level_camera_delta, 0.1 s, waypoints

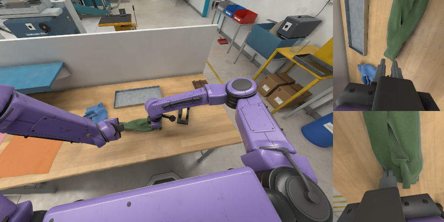R -54 609 302, 0 100 0, -4 0 100, 2. L -253 537 275, -10 82 57, 15 57 -81, 18. Base. Head -10 55. Camera 623, 0 82 57, 100 0 0

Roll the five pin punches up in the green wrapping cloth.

R498475507501500500498 L500501501500500500500 B499500500 E502497
